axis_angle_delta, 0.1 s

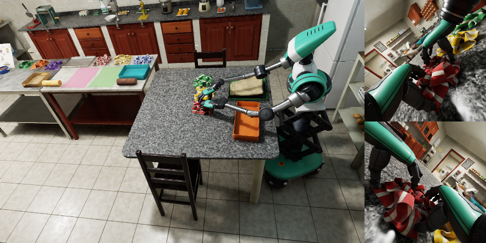R 767 -53 813, 31 19 -93, 81 46 37, 78, tips 15 1 125, 21 94 125, 4 95 125, -13 94 121, -27 92 108. L 735 45 814, 33 -19 -92, -80 47 -39, 80, tips 15 1 125, 22 -94 125, 4 -94 125, -13 -95 122, -27 -92 108. Base. Camera 488 1549 2109, 22 -70 -68, -97 -19 -13

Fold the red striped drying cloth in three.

right position: -1.2 0.2 -0.2; rotation: 0.91 0.19 0.38 0.1; gripper: 8.2; thumb: 0.1 -0.3 0.0; index: 0.0 0.0 0.0; middle: 0.0 0.0 0.0; ring: 0.0 -0.1 0.0; little: -0.1 0.3 -0.2
left position: -0.7 1.2 -0.2; rotation: -0.60 0.79 -0.17 0.1; gripper: 8.0; index: 0.0 0.0 0.0; middle: 0.0 0.0 0.0; ring: 0.0 0.0 0.0; little: -0.1 -0.3 -0.1
base: 0.0 0.0 0.0
